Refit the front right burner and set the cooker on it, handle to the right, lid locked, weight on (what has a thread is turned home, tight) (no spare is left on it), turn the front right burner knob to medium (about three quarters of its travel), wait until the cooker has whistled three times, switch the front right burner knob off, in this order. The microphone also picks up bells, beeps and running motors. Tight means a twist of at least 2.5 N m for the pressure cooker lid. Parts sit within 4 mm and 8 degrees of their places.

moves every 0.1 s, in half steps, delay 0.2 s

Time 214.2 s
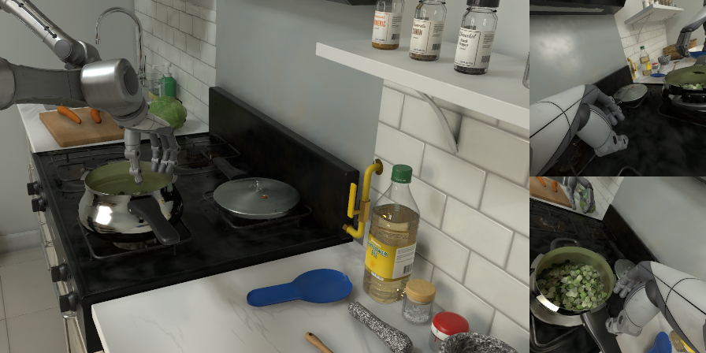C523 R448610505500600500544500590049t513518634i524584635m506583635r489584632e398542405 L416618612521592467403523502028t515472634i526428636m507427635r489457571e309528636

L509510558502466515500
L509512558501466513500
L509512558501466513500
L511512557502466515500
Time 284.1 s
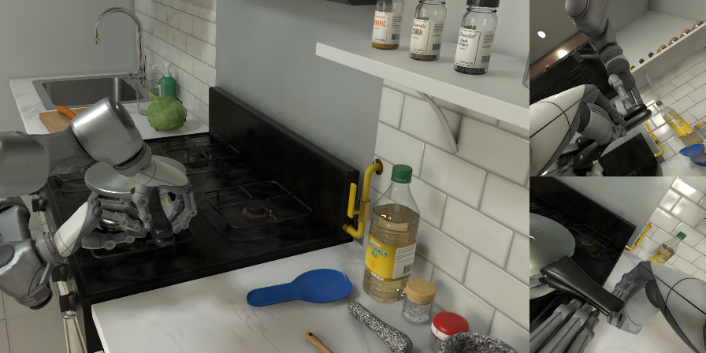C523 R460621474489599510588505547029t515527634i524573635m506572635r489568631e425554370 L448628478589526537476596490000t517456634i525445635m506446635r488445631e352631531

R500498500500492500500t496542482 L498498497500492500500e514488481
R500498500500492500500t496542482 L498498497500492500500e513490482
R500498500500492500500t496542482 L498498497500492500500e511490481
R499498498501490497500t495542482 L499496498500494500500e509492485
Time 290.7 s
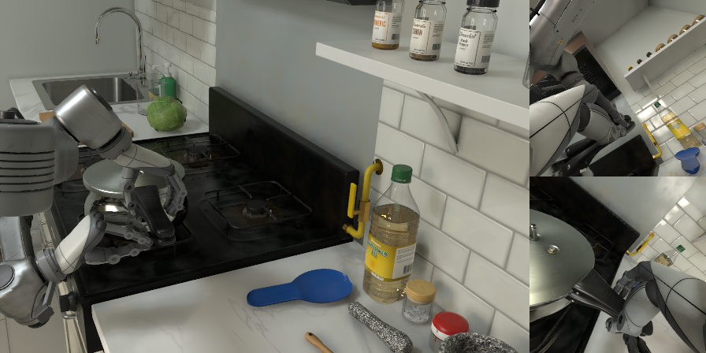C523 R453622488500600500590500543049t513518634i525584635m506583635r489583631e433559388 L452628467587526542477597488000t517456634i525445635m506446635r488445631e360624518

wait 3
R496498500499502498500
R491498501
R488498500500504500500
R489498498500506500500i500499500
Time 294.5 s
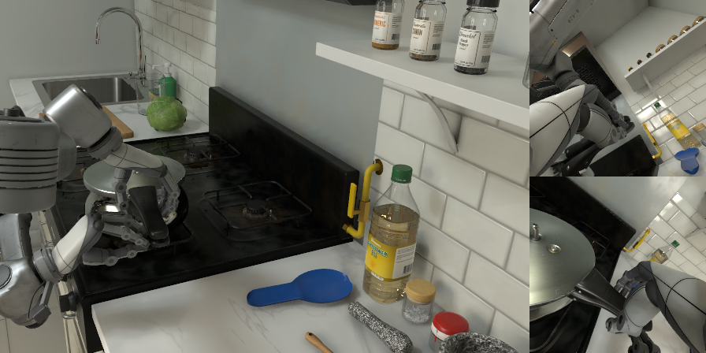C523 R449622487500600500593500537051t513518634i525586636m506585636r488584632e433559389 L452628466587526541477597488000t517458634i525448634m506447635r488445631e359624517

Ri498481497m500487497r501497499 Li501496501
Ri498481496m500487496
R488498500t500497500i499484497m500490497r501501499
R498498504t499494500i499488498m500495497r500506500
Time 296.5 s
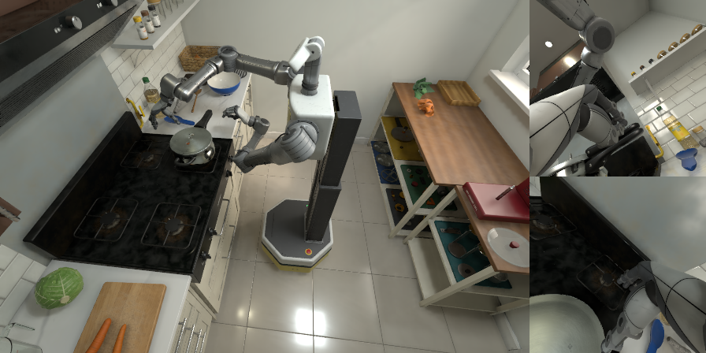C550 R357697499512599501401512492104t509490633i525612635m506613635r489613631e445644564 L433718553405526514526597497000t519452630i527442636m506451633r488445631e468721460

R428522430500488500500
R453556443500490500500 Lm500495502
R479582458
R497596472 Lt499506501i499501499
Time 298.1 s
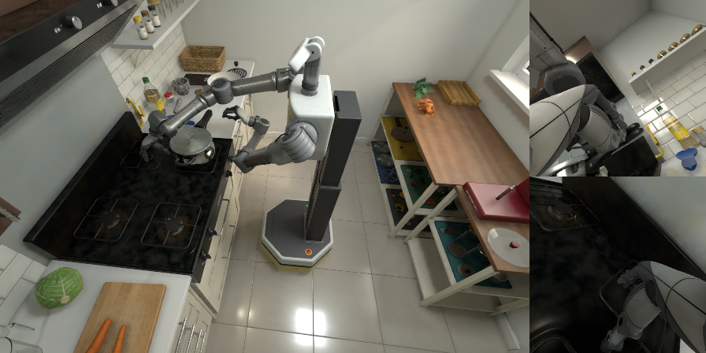C550 R346733482514599503402514483104t509490633i525612635m506613635r489613631e440666531 L434718553405526514526597497000t518455630i523448634m505452632r488445631e468721460

Lt503487494i498513494m501501500
Lt498512504i502497501m501491504
Lt498508504
Lt498508503m500493503
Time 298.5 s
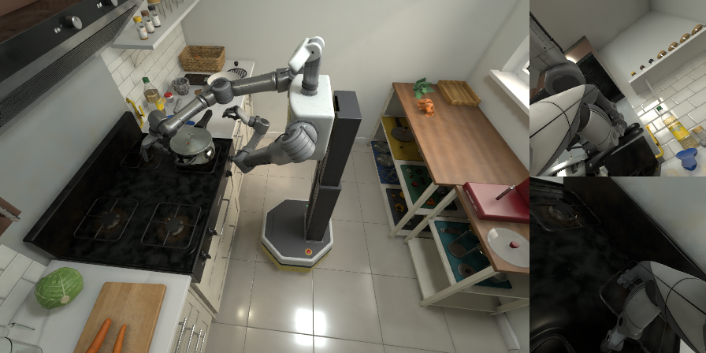C550 R346733482514599502402514483104t509490633i525612635m506613635r489613631e440666531 L434718553405526514526597497000t518454630i527447635m506452632r488445631e468721460

Lt500502502
hold
Li499500500
Lt500498500i499501500
R509498499 Lt500497500
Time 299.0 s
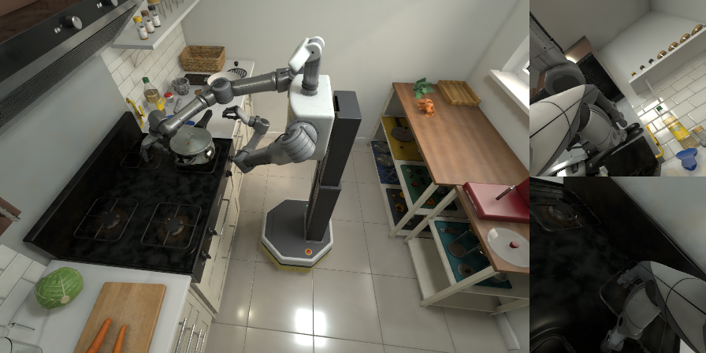C550 R346733482514599502402514483104t509490633i525612635m506613635r489613631e440666531 L434718553405526514526597497001t517461634i526444636m506445635r488445631e468721460

R515498500
R519498502 Lt500497500
R516496503 Lt500497500
R514496502 Lt501497500i500501499
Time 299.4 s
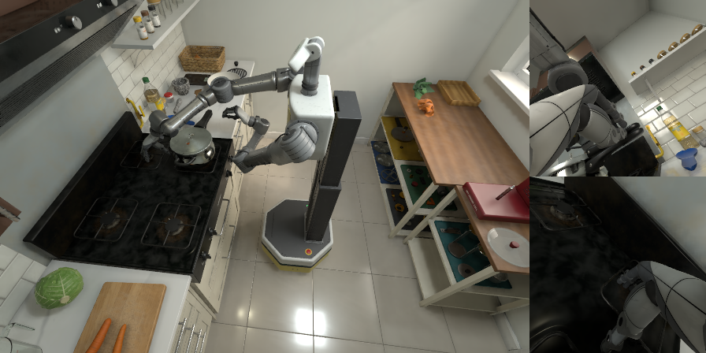C550 R348733482514599503402514483104t509490633i525612635m506613635r489613631e440666534 L434718553405526514526597497000t517458634i525444636m506445635r488445631e468721460

R513498499 Lt501497500
R513498499 Lt501491497i498506498m500502499
R513498499 Lt503475489i496515494m500507497
R513498499t500497499 Lt503473486i496517492m500509495
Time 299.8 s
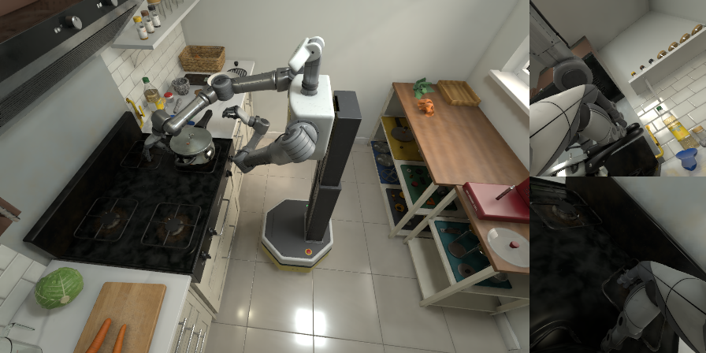C550 R350733483514599503402514483104t509493634i525612635m506613635r489613631e440665538 L433718553405526514526597497000t518455634i525445635m506445635r488445631e468721460

R513500499t499495499 Lt502482492i498513494m500505497
R513500499t499493498 Lt502493497i500508497m500501500
R513500501t499491497 Lt500502500i501503499m500499501
Lt500502500i499502500m500499501
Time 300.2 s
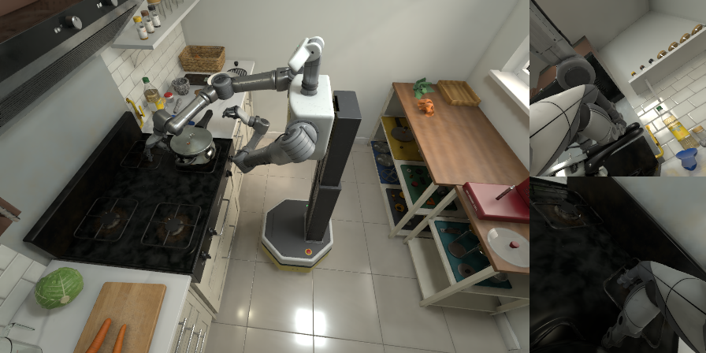C550 R352732483514599502402514483100t510496634i525612635m506613635r489613631e440665540 L433718553405526514526597497000t518453633i526445636m507447634r488445631e468721460

Rt498488496
Li499502499
hold
Rt499491497
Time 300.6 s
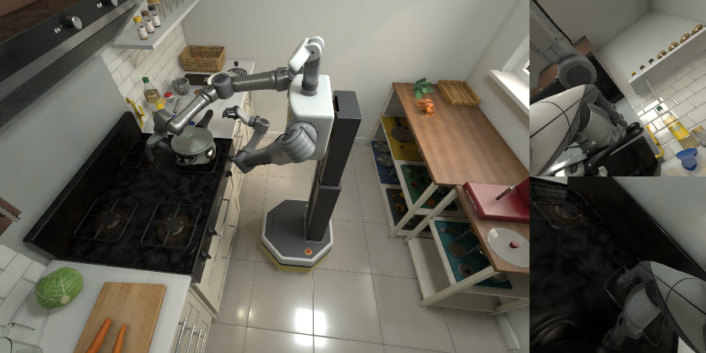C550 R352732483514599502402514483102t509494633i525612635m506613635r489613631e440665541 L433718553405526514526597497000t518456633i525445636m507447635r488445631e468721460

Rt499493498
Rt499494498
Rt499495499
Rt500497499
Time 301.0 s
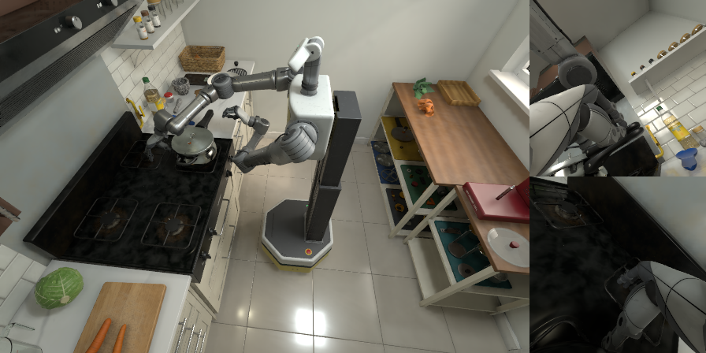C550 R352733483514599502402514483103t509493633i525612635m506613635r489613631e440665541 L434718553405526514526597497000t518456633i525445636m507447635r488445631e468721460

Rt500498500
Rt500499500
Rt500501500 Lt500498500
Rt500501500
Rt500499500 Li499503500
Rt499497500 Lt500498500i499503499
Rt499496500
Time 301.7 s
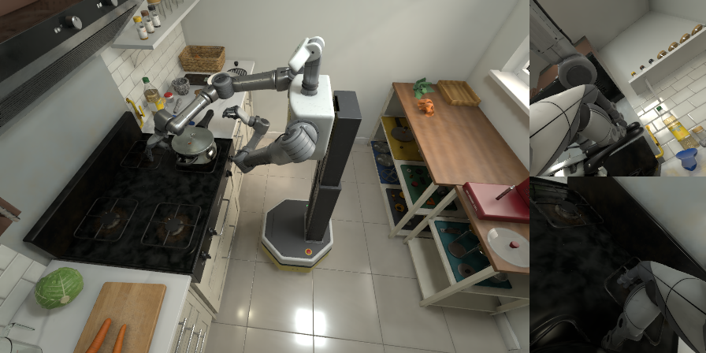C550 R353733483514599502402514483102t509494633i525612635m506613635r489613631e441665541 L434718553405526514526597497000t518456634i525445636m507446635r488445631e468721460

hold
Rt499495499
Rt499494498 Lt500498499
R507498499
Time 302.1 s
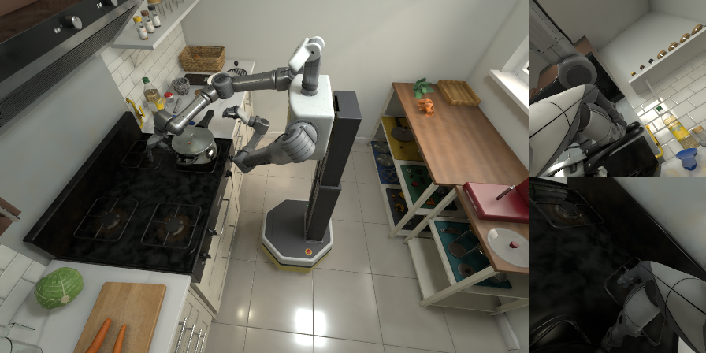C550 R352733483514599502402514483103t509493634i525612635m506613635r489613631e440665541 L433718553405526514526597497000t518456634i525445636m507446635r488445631e468721460

R509498499t499493498 Lt500498499
R511498500
Rt499492497
R509498499t499490496
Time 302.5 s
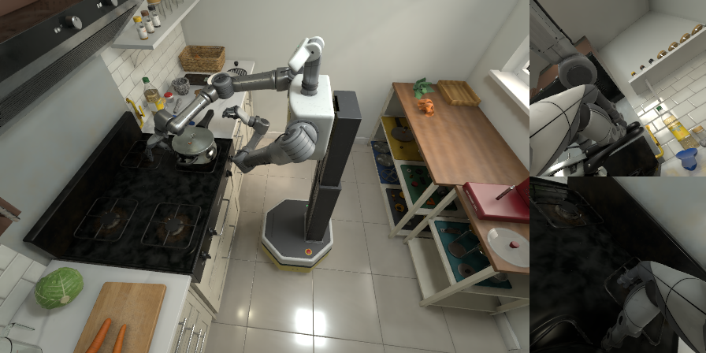C550 R353733483514599502402514483103t509494634i525612635m506613635r489613631e441665542 L433718553405526514526597497000t518456634i525445636m507446635r488445631e468721460

hold
R506498501t499489496
Rt498488496
Rt498488496
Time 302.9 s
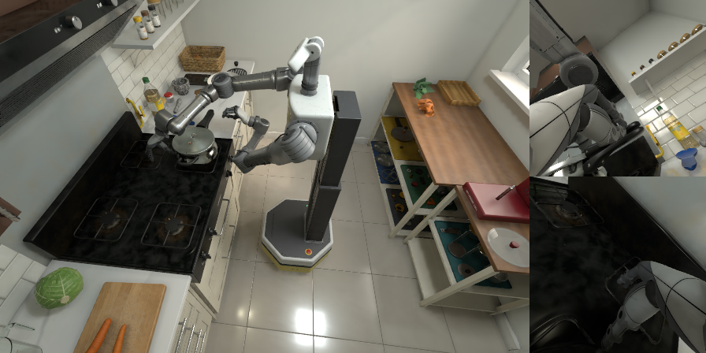C550 R353733483514599502402514483103t509494634i525612635m506613635r489613631e441665542 L433718553405526514526597497000t518456634i525445636m507446635r488445631e468721460

Rt498488495
hold
Rt499489496
Rt499492498
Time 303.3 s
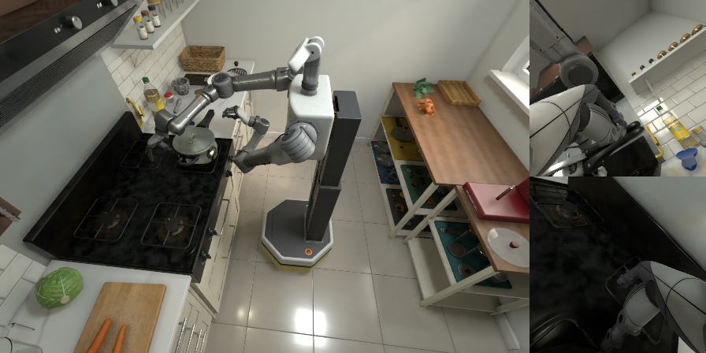C550 R353733483514599502402514483104t509490632i525612635m506613635r489613631e441665542 L433718553405526514526597497000t518456634i525445636m507446635r488445631e468721460

Rt499494498
hold
Rt499495498
R498498499t499496499
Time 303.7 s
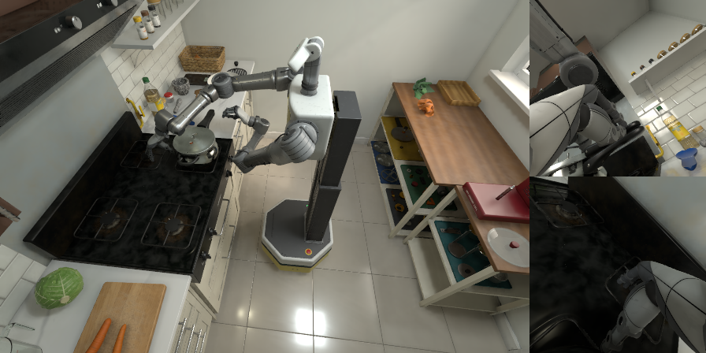C550 R353733483514599502402514483104t509489632i525612635m506613635r489613631e441665542 L433718553405526514526597497000t518456634i525445636m507446635r488445631e468721460

R484498497t500497500
R476488496t500499500
R479468493t500503501
R485442494t500504501
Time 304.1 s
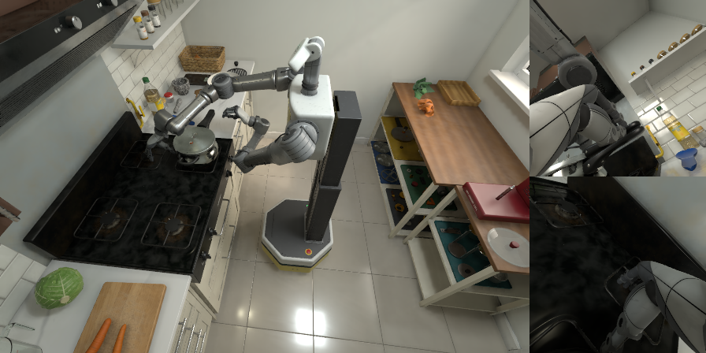C550 R350732483514599502403514483104t508486632i525612635m506613635r489613631e440665538 L434718553405526514526597497000t518456634i525445636m507446635r488445631e468721460

R493414497
R499396497e495440491
R501388498
R502386501
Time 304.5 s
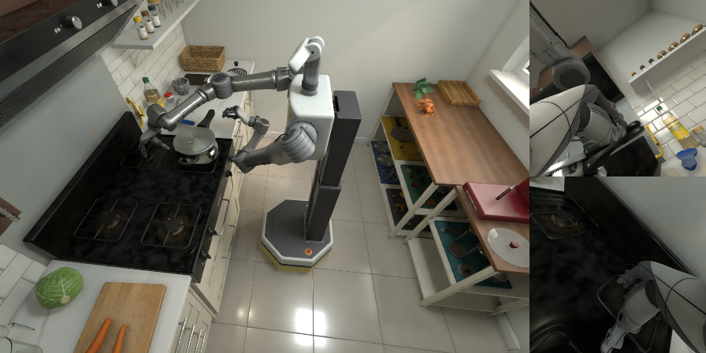C550 R347719483514599502402514483104t509489633i525612635m506613635r489613631e439656536 L433718553405526514526597497000t518456634i525445636m507446635r488445631e468721460

R502390505500502500500
R512400518500504500500
R529418545501508503500e511448561
R544442569500510504500e517460598
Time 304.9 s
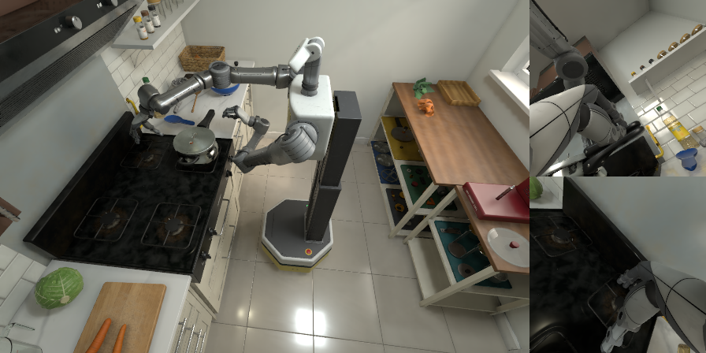C550 R347695483513599502402514484104t509490633i525612635m506613635r489613631e440643538 L434718553405526514526597497000t518456634i525445636m507446635r488445631e468721460

R556472587501512503500
R560492593499514502500
R558500592499514502500
R559500591501514503500e541496598
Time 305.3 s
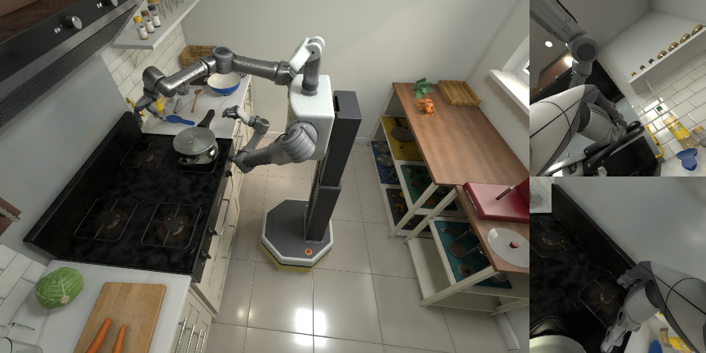C550 R357684499510599502401510492104t509490633i525612635m506613635r489613631e445637563 L434718553405526514526597496000t518456634i525445636m507446635r488445631e468721460

R561502591501514503500e547494594 L502498496500500500500
R561500591501514503500e550496587
R560502593499514502500e554500582 L503498497
R558502592499514502500e561500581
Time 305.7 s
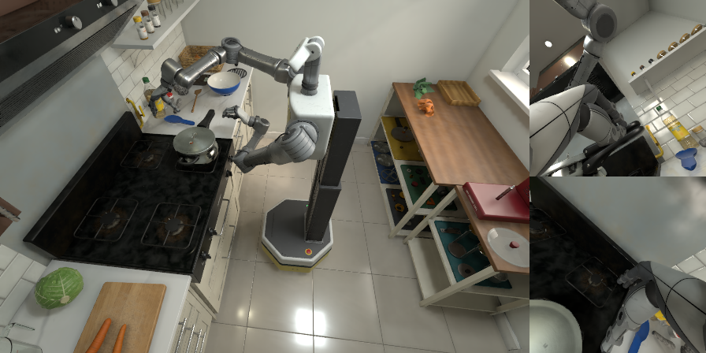C550 R370684522506600501400506504104t509490633i525612635m506613635r489613631e456636585 L434718553405526515526596496000t518456634i525445636m507446635r488445631e468721460

R558502592501514503500
R559502591501514503500
R559502591502514501500
R558502592502514501500
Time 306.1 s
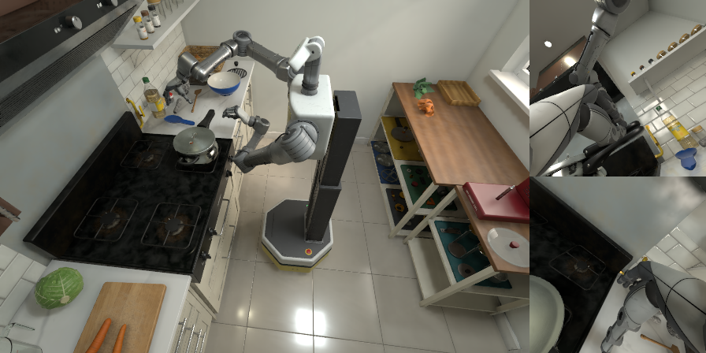C550 R381684540503600500401503513104t509490633i525612635m506613635r489613631e471635602 L434718553405526515526596496000t518456634i525445636m507446635r488445631e468721460

R558504592500514500500e577492555
R559504591499514502500
R559504591501514503500
R558506592502514501500
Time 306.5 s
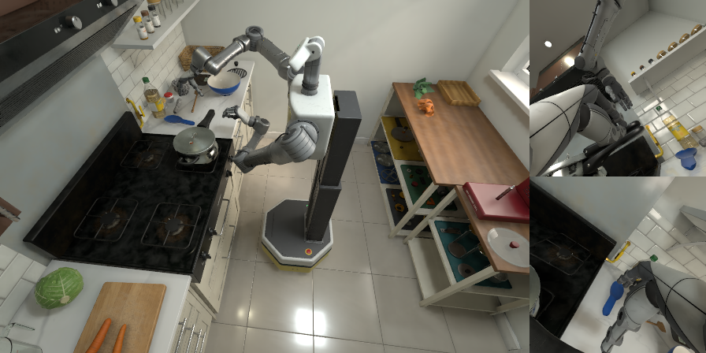C550 R394685563501600499403501525104t509490633i525612635m506613635r489613631e488634615 L434718553405526515526596496000t518456634i525445636m507446635r488445631e468721460

R557506592500514500500
R555506589500514500500
R555506591500514500500
R555508591500514500500
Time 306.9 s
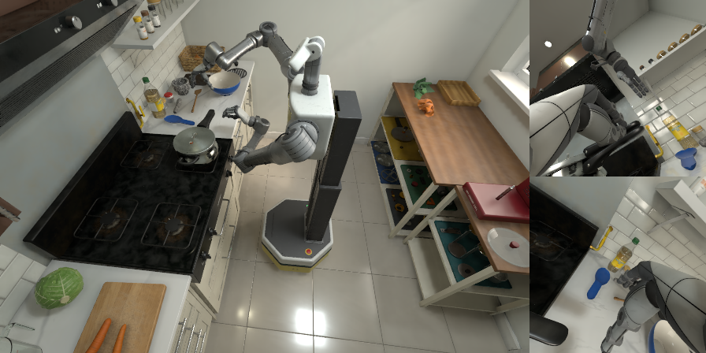C550 R406687584500600500406500535104t509490633i525612635m506613635r489613631e507633623 L434718553405526515526596496000t518456634i525445636m507446635r488445631e468721460

R555508591503514499500
R555508591503514499500
R555510591500514500500
R555510591500514500500
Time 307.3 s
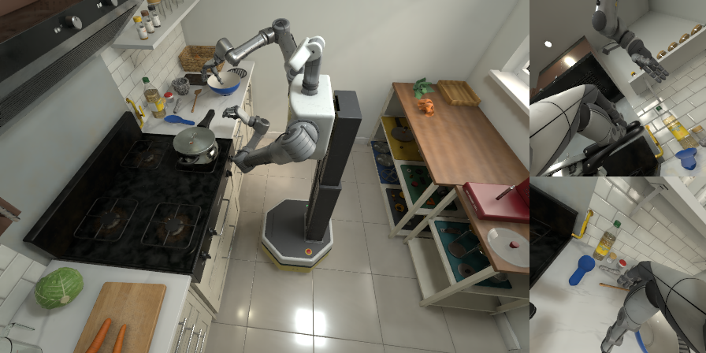C550 R416689602500600500410500543104t509490633i525612635m506613635r489613631e524631626 L434718553405526515526596496000t518456634i525445636m507446635r488445631e468721460

R555510591500512500500
R555510591500512500500
R555508591500514500500
R555510591503514499500
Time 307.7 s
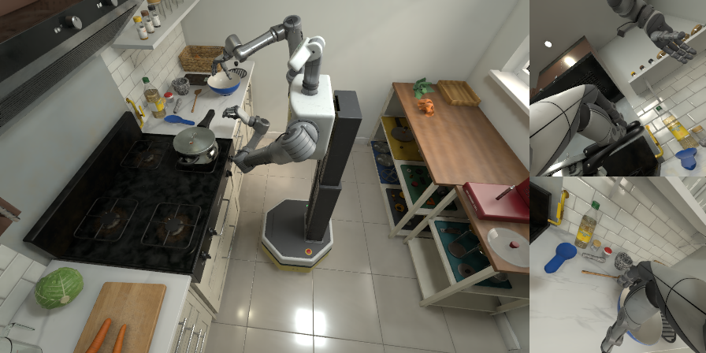C550 R428692622500600499414500552104t509490633i525612635m506613635r489613631e539627626 L434718553405526514526597496000t518456634i525445636m507446635r488445631e468721460

R555510591503514499500
R555510591500514500500
R555508591500514500500
R555508591502514501500
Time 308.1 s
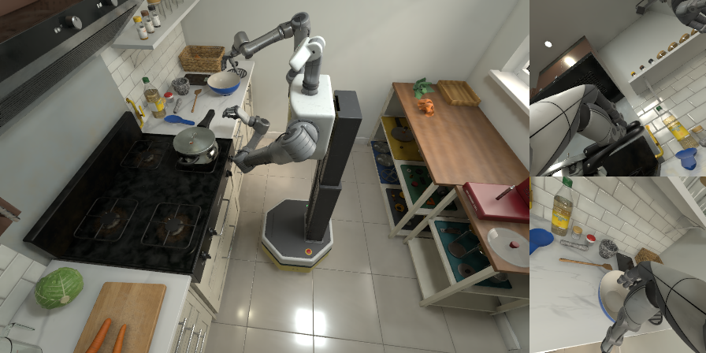C550 R439695643500600500420500560104t509490633i525612635m506613635r489613631e549624624 L434718553405526514526596496000t518456634i525445636m507446635r488445631e468721460

R555510591502514501500e519502497
R557510592502514501500
R553508590502514501500
R555510591501514498500
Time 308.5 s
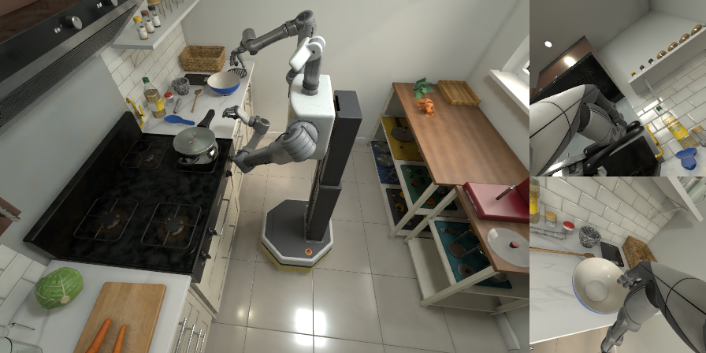C550 R451697664500600499427500568104t509490633i525612635m506613635r489613631e554623623 L434718553405526515526596496000t518456634i525445636m507446635r488445631e468721460

R555510589501512498500
R550508582502512501500
R543504568502510501500
R530502546503508499500
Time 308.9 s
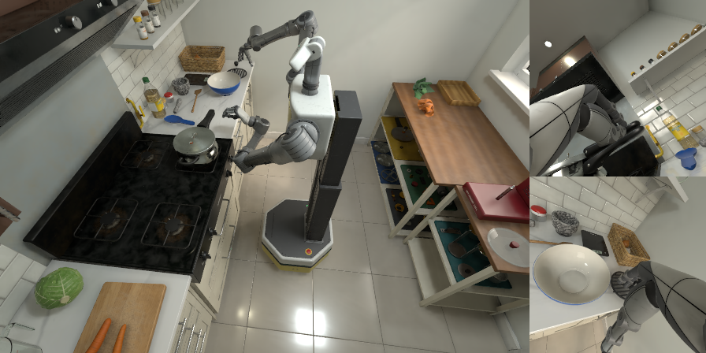C550 R462700684500600499434501575104t509490633i525612635m506613635r489613631e554623623 L434718553405526514526596496000t518456634i525445636m507446635r488445631e468721460

R514500519
hold
R502496496
hold
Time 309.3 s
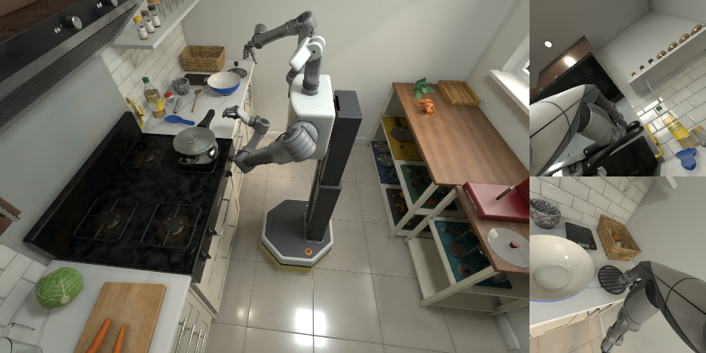C550 R467701693500600500437500578104t509490633i525612635m506613635r489613631e553623623 L434718553405526514526596496000t518456634i525445636m507446635r488445631e468721460

hold
hold
R500498496
R498496495
hold
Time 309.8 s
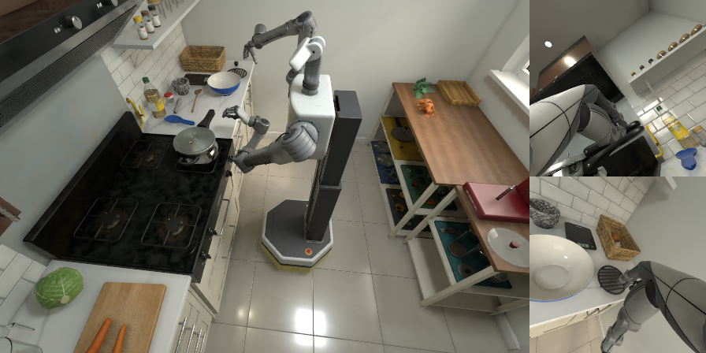C550 R467701693500600500437500578104t509490633i525612635m506613635r489613631e553623623 L434718553405526514526597496000t518456634i525445636m507446635r488445631e468721460

hold
hold
R503498497 L507510468500496500500e497504488
L512524437500490500500e507528464
